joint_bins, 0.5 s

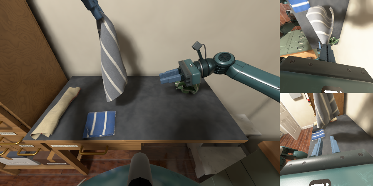R joints 72 54 -71 96 142 -53 -68, 485 -91 1032, 2 95 -32, 100 -2 -1, 26. L joints 139 32 -113 75 -39 82 -67, 496 117 1243, 17 -43 -89, 92 -24 29, 2. Torso joints 355. Base. Head 0 42. Camera 113 0 1290, 74 0 -67, 0 -100 0

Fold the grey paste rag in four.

128 128 128 128 128 128 128 61 137 135 129 151 91 113 94 10 128 128 128 128 128 128
